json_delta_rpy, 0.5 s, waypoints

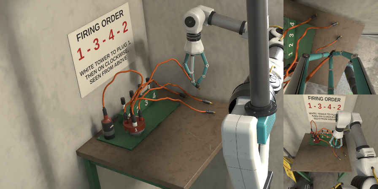R 399 -564 199, 4 4 -100, -93 37 -2, 12, tips 0 -12 199, 12 7 199, -10 6 199. Base. Camera -255 1058 1125, 44 -76 -48, -89 -43 -13

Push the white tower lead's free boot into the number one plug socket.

{"arm": {"position": {"x": 137.8, "y": 40.9, "z": 72.0}, "rotation": {"roll": 11.8, "pitch": -14.5, "yaw": -1.8}, "grip": 0.00, "thumb": {"thumb_x": 0.0, "thumb_y": 7.6, "thumb_z": -1.9}, "index": {"index_x": -8.6, "index_y": -5.4, "index_z": -2.7}, "middle": {"middle_x": 7.9, "middle_y": -5.6, "middle_z": -3.5}}}
